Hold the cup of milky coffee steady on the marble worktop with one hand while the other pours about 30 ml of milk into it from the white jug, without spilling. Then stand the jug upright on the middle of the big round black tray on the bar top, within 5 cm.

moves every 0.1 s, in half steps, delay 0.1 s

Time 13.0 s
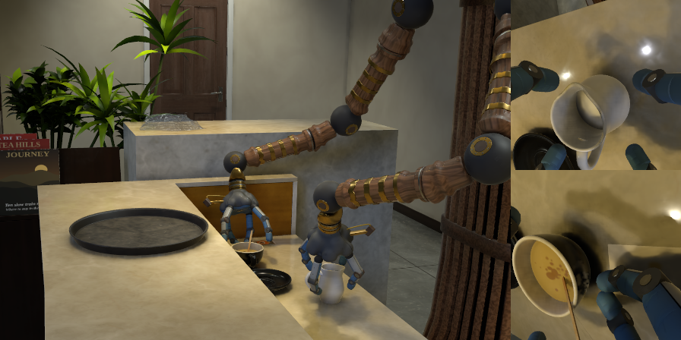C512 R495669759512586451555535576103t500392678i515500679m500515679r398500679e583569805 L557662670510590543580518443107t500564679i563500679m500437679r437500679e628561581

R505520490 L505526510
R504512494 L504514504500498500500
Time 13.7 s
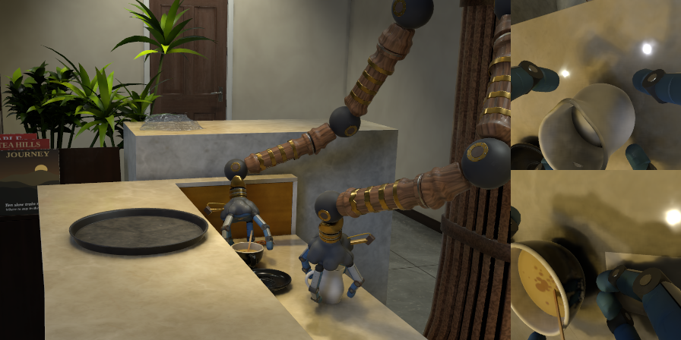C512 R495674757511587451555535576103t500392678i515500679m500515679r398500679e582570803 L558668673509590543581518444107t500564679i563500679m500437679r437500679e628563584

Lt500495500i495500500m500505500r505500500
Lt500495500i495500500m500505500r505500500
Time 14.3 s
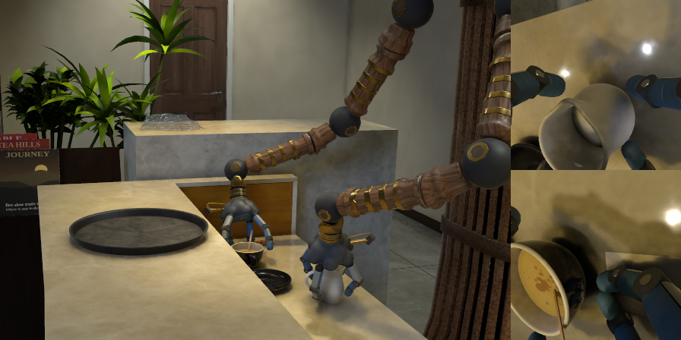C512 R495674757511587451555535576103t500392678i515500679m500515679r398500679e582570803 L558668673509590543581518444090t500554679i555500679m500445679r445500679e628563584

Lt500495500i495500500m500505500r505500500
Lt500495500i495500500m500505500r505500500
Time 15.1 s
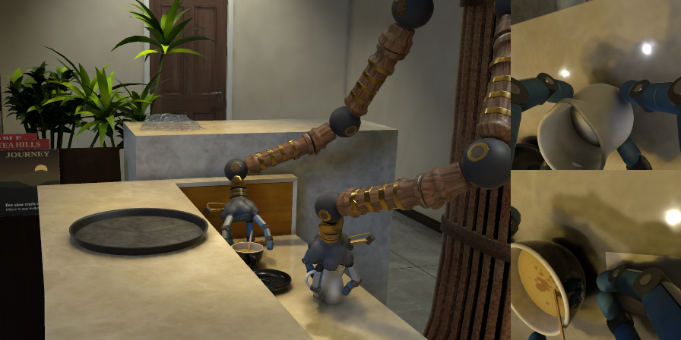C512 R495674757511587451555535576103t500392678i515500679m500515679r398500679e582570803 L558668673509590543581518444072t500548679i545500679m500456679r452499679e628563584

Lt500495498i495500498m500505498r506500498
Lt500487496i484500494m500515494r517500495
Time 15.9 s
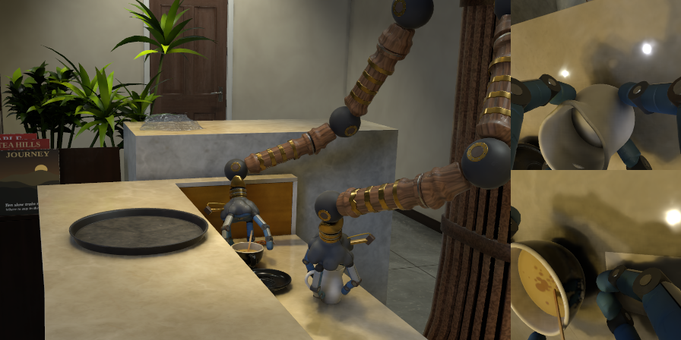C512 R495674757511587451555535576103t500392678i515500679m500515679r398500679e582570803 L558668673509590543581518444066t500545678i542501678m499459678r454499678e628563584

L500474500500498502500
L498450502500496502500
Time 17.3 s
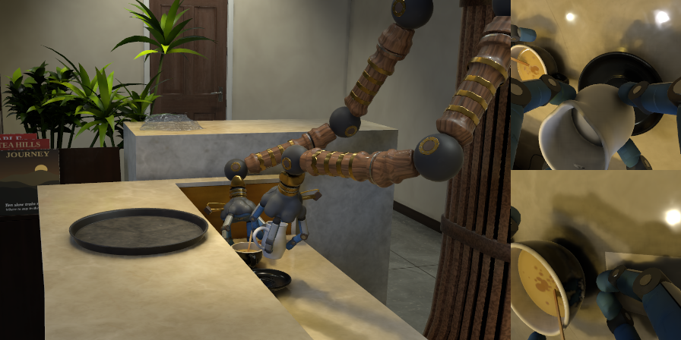C512 R495674757511587451555535576103t500392678i515500679m500515679r398500679e582570803 L514645702481591536594527480066t500545678i542501678m499459678r454499678e603564607

L421480556495478510500e436482567
L423482556495480512500e436476569
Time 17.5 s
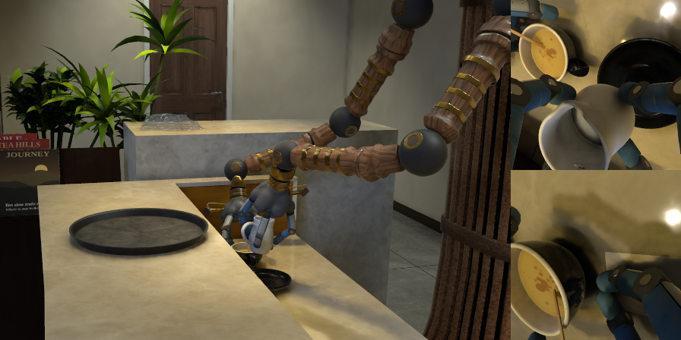C512 R495674757511587451555535576103t500392678i515500679m500515679r398500679e582570803 L507643707477592533595529486066t500545678i542501678m499459678r454499678e600563610

L421482556493478512500e436470575
L427484556491478514500i472497488m502527488e439470583
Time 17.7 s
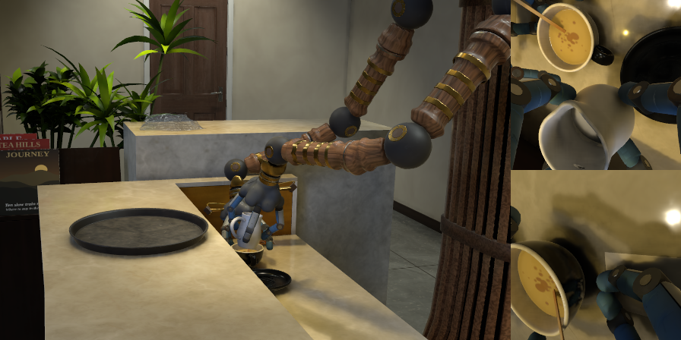C512 R495674757511587451555535576103t500392678i515500679m500515679r398500679e582570803 L496642715470592527594532494066t500545678i542501678m499459678r454499678e589558622

L443492545485480519500e456476578
L464502532481484523500e472486569
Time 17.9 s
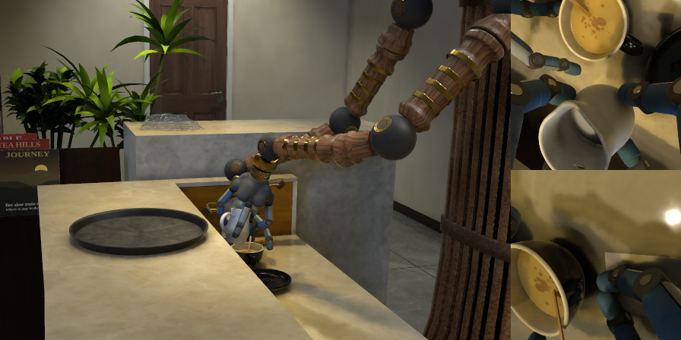C512 R495674757511587451555535576103t500392678i515500679m500515679r398500679e582570803 L490641719465591522593536499066t500545678i542500678m499459678r454499678e586557626

L485510519477490525500e487496559
L499516510474494527500e495502552
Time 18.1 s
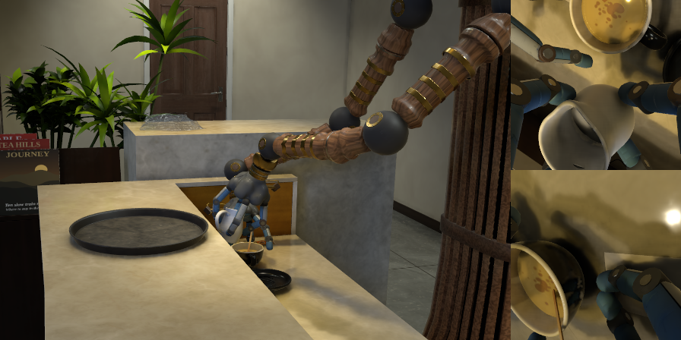C512 R495675757511587451555535576103t500392678i515500679m500515679r398500679e582570803 L486642722457589513590543500066t500545678i542500678m499459678r454499678e583555634

L508518506474496527500e497504548
L510520507473498525500
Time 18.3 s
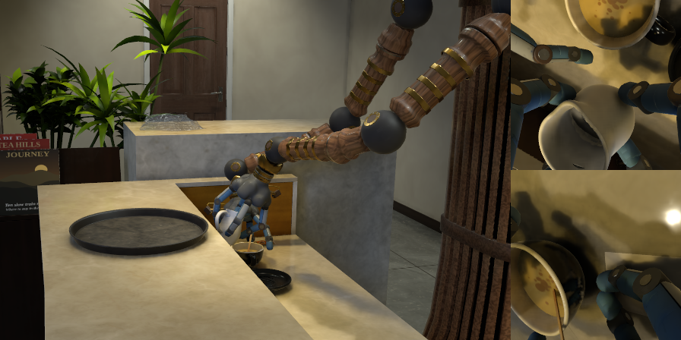C512 R495674757511587451555535576103t500392678i515500679m500515679r398500679e583570803 L486644723449586503586551498066t500545678i542500678m499459678r454499678e583555639

L510518507475498521500
L510516505479500519500
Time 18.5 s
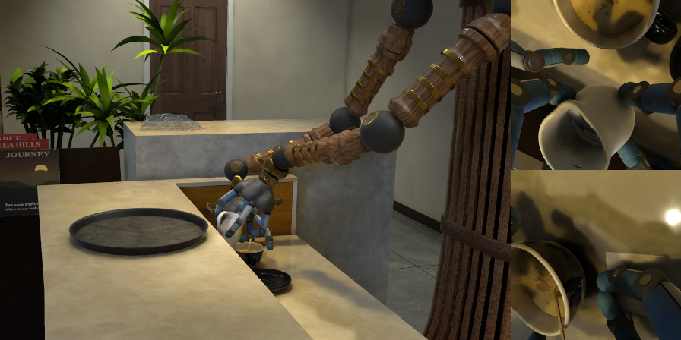C512 R495674757511587451555535576103t500392678i515500679m500515679r398500679e582570803 L486647724440580493580559492066t500545678i542500678m499459678r454499678e583556646

L508512502483500515500
L508508500485500511500
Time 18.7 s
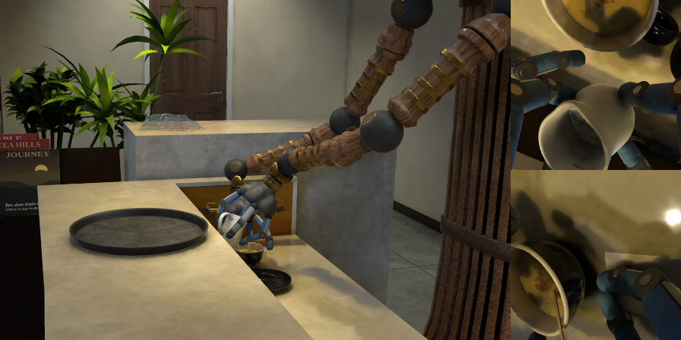C512 R495674757511587451555535576103t500392678i515500679m500515679r398500679e582570803 L486648724437577489577562488066t500545678i542500678m499459678r454499678e583556648

L504502498492500508500
hold
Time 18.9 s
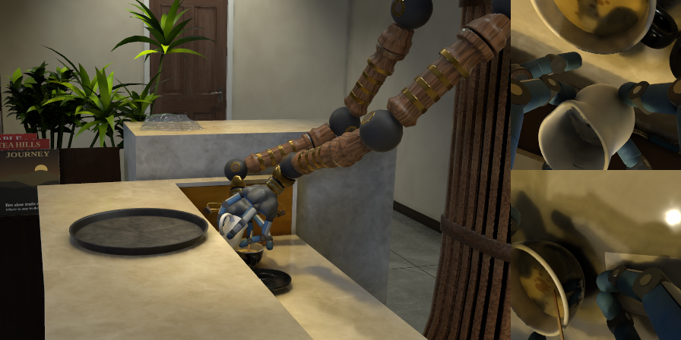C512 R495674757511587451555535576103t500392678i515500679m500515679r398500679e582570803 L487649724434573485575565485066t500545678i542500678m499459678r454499678e584557652

hold
Li472496488m502527488r530501487
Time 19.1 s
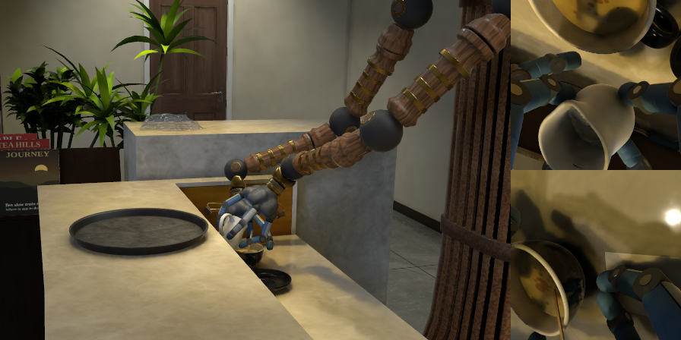C512 R495674757511587451555535576103t500392678i515500679m500515679r398500679e582570803 L486649724434573485575565485066t500545678i542500678m499459678r454499678e584557653

hold
hold
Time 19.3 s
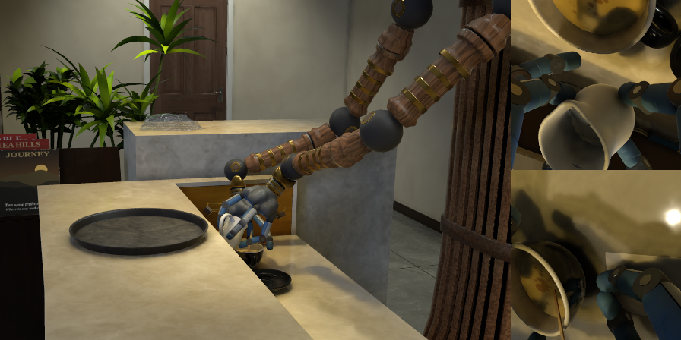C512 R495674757511587451555535576103t500392678i515500679m500515679r398500679e582570803 L486649724434573485575565485066t500545678i542500678m499459678r454499678e584557652

hold
L506494500
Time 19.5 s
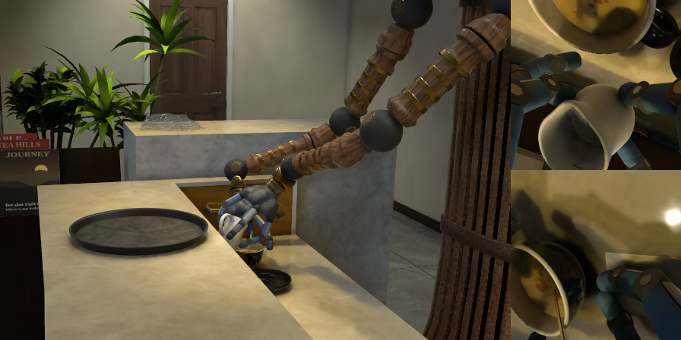C512 R495674757511587451555535576103t500392678i515500679m500515679r398500679e582570803 L486649724434573485575565485066t500545678i542500678m499459678r454499678e584557652

hold
hold
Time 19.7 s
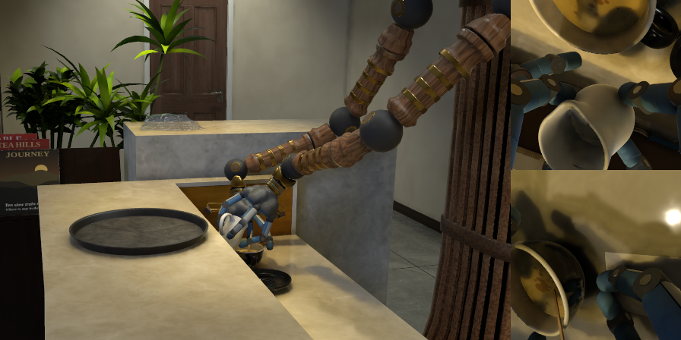C512 R495674757511587451555535576103t500392678i515500679m500515679r398500679e582570803 L487649724434573485575565485066t500545678i542500678m499459678r454499678e584557652

hold
hold
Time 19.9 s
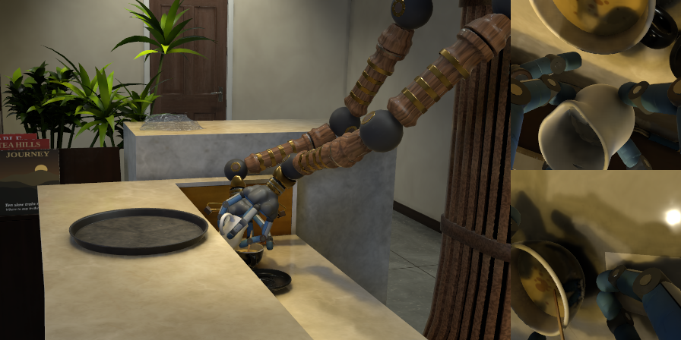C512 R495674757511587451555535576103t500392678i515500679m500515679r398500679e582570803 L487649724434573485575565485066t500545678i542500678m499459678r454499678e584557652

hold
hold
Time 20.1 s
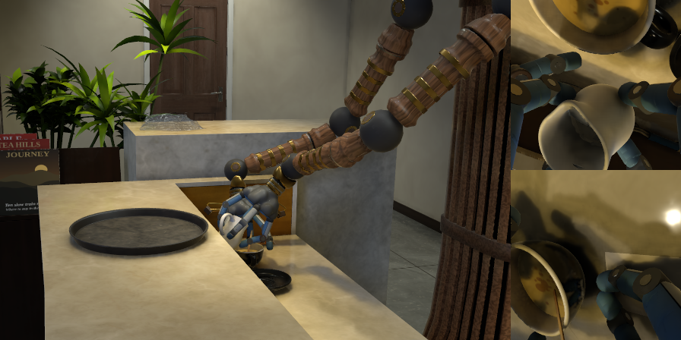C512 R495674757511587451555535576103t500392678i515500679m500515679r398500679e582570803 L487649724434573485575565485066t500545678i542500678m499459678r454499678e584557652

hold
hold
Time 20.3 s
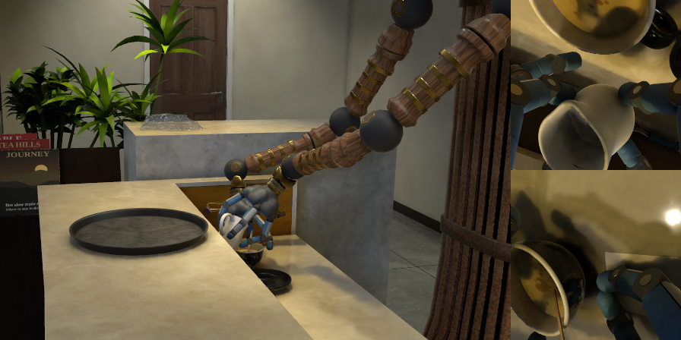C512 R495674757511587451555535576103t500392678i515500679m500515679r398500679e582570803 L487649724434573485575565485066t500545678i542500678m499459678r454499678e584557652

Rt500504501r503500500
Rt500511501r511500502
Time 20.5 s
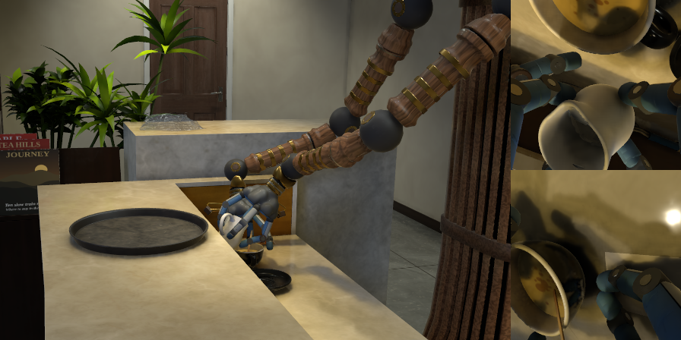C512 R495674757511587451555535576103t500393678i515500679m500515679r398500679e582570803 L487649724434573485575565485066t500545678i542500678m499459678r454499678e584557652

Rt500511501
Rt500511501r510500502
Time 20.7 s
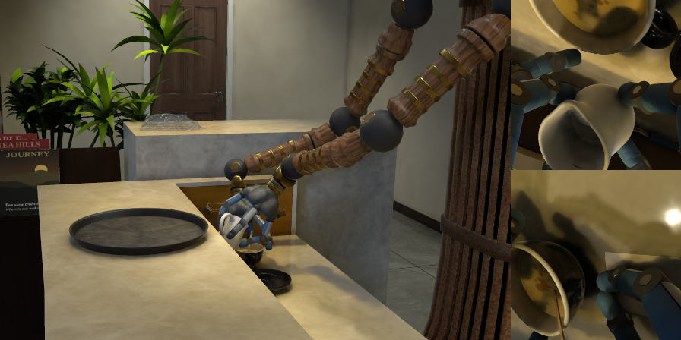C512 R495674757511587451555535576096t500399679i515500679m500515679r404500680e582570803 L487649724434573485575565485066t500545678i542500678m499459678r454499678e584557652

Rt500511500r507500501 Li472495488m503527488r531501486
Rt500511499r505500500
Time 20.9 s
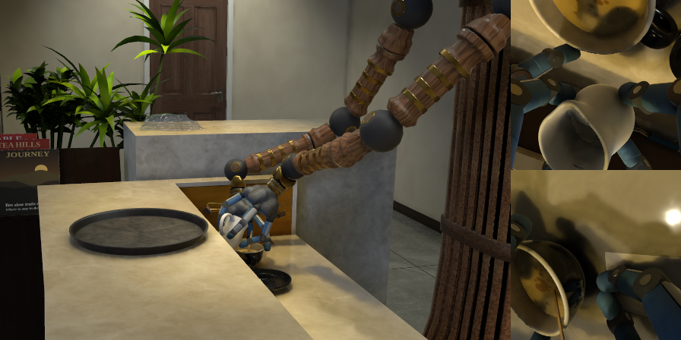C512 R495674757511587451555535576090t500405680i515500679m500515679r409500681e582570803 L487649724434573485575565485066t500545678i542500678m499459678r454499678e584557652

Rt500508499r504500499
Rr504500499
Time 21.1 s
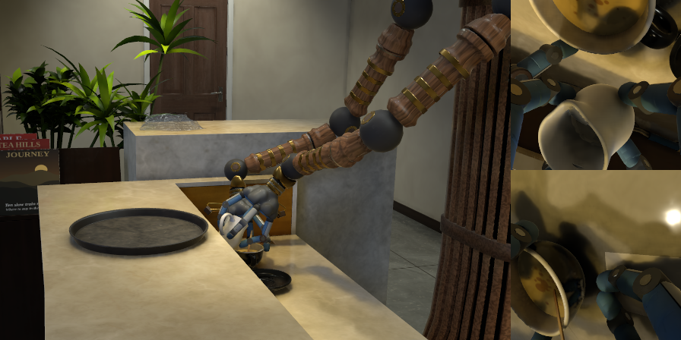C512 R495674757511587451555535576081t500414679i515500679m500515679r413500681e582570803 L487649724434573485575565485066t500545678i542500678m500459678r454499678e584557652

Rr504500499
Rr505500499
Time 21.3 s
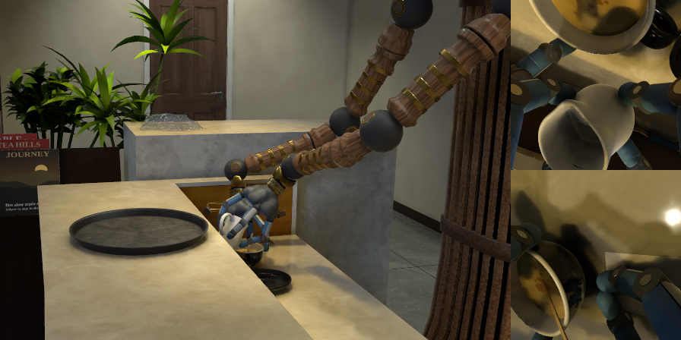C512 R495674757511587451555535576081t500415679i515500679m500515679r415500680e582570803 L487649724434573485575565485066t500545678i542500678m500459678r454499678e584557652

Rt500498501r505500500
Rt500497501r507499500
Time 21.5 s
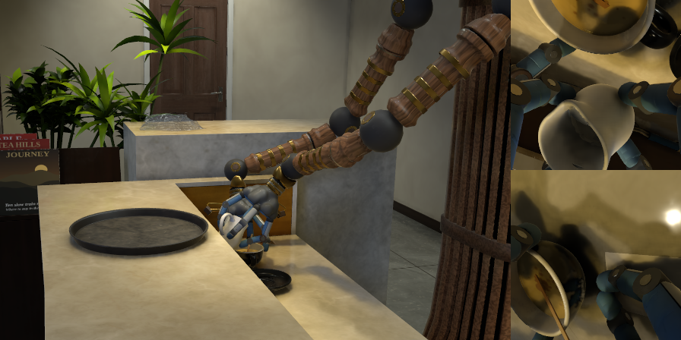C512 R495674757511587451555535576081t500414679i515500679m500515679r417501680e582570803 L487649724434573485575565485066t500545678i542500678m500459678r454499678e584557652

Rt500497501r508499500 L504498498500500502500
Rt500497501r508498500 L504506500494498508500
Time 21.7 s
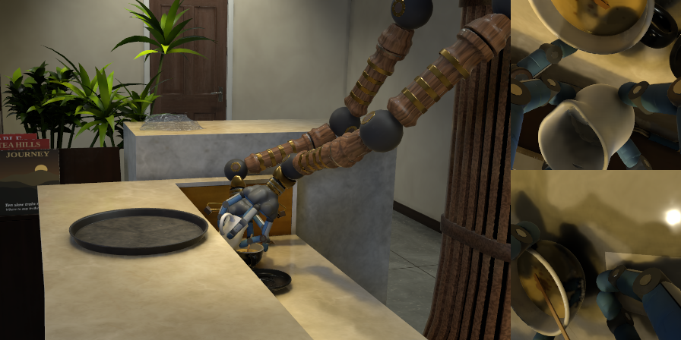C512 R495674757511587451555535576083t500412679i515500679m500515679r419500680e582570803 L487649724433573485575565485066t500545678i542500678m500459678r454499678e584557652

Rt500499500r508498499 L504512504487498515500
Rt500501499 L506514506481498519500
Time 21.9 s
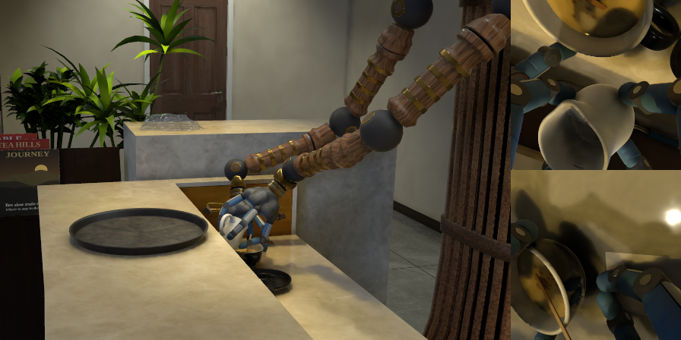C512 R495674757511587451555535576085t500410680i515500679m500515679r422500680e582570803 L487650724431570482572567484066t500545678i542500678m500459678r454499678e584557654

Rt500505498r505498499 L508510504479500521500
R504496500500500500500t500508498 L508504502479500519500
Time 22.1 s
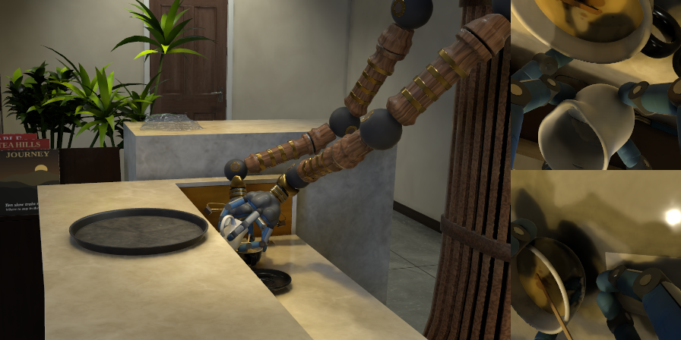C512 R495674757511587451555535576085t500410679i515500679m500515679r424500679e582570802 L487652725425561475566572477066t500545678i542500678m500459678r454499678e586557664

R504496498t500510499r503498499 L508500500481500515500
Rt500511500r502497499 L506498500487500511500
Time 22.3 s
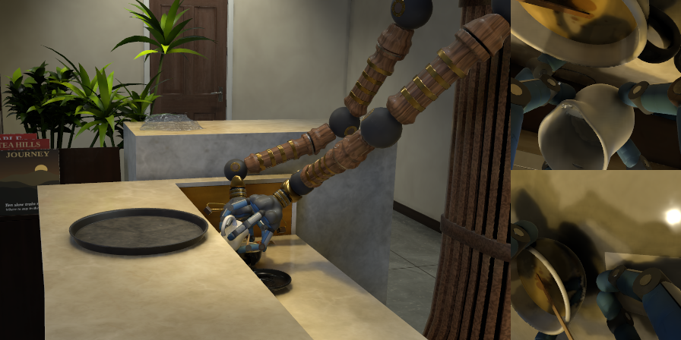C512 R495674757512587451555535576082t500413677i515500679m500515679r423501679e582570802 L487653725421555471562574472066t500545678i542500678m500459678r454499678e588556670

L506498500492500508500
L506496498496500506500
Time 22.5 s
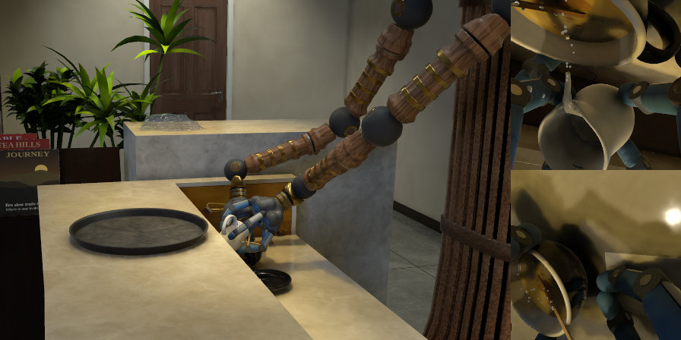C512 R495674757512587451555535576079t500417678i515500679m500515679r421502678e582570802 L487653725420551469559574469066t500545678i542500678m500459678r454499678e589556674

L506496498496500504500
hold
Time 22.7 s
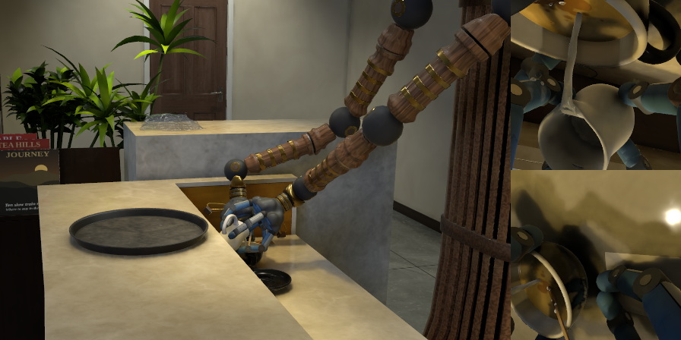C512 R495674757511587451555535576078t500417678i515500679m500515679r420503678e582570802 L487653725419550469558575469066t500545678i542500678m500459678r454499678e589556675

L504494498498500502500i472494488
hold
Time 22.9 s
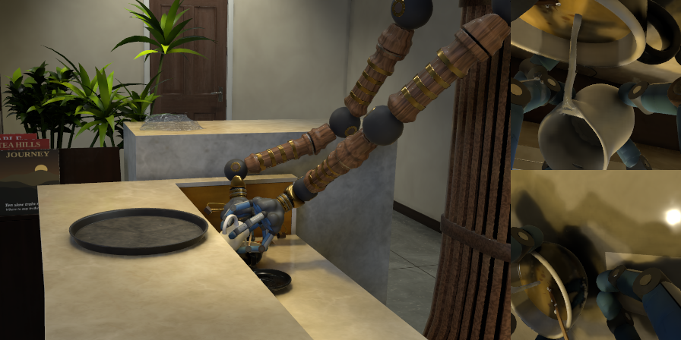C512 R495674757511587451555535576078t500418678i515500679m500515679r420503678e582570802 L487653725419549468558575468066t500545678i542500678m500459678r454499678e590556676

L504496498
hold
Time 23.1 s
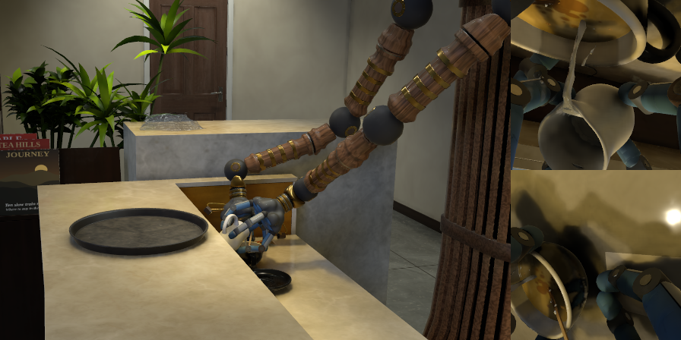C512 R495674757512587451555535576077t500418678i515500679m500515679r420503678e582570802 L487653725419549468558575468066t500545678i542500678m500459678r454499678e590556676

hold
hold
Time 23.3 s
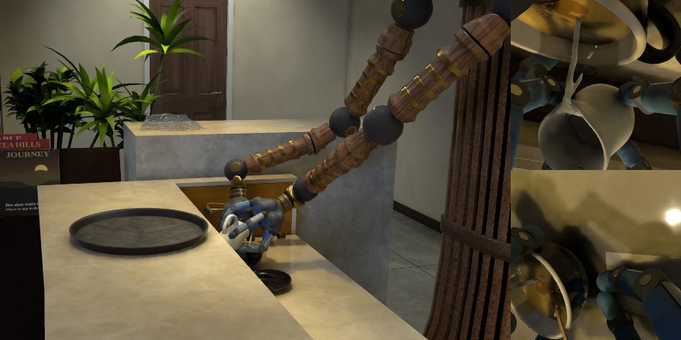C512 R495674757512587451555535576077t500418678i515500679m500515679r420503678e582570802 L487653725419549468558575468066t500545678i542500678m500459678r454499678e590556676

hold
hold
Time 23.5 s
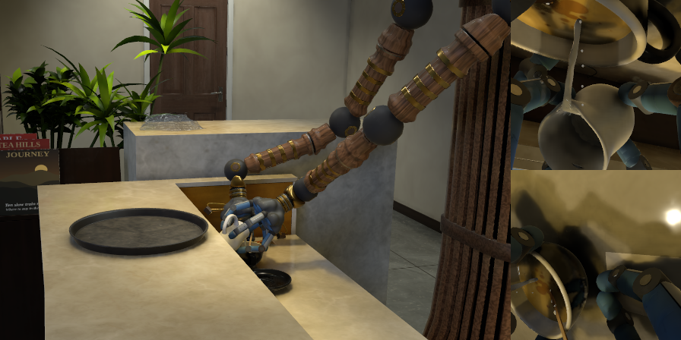C512 R495674757512587451555535576077t500418678i515500679m500515679r420503678e582570802 L487653725419549468558575468066t500545678i542500678m500459678r454499678e590556676

hold
L504496496
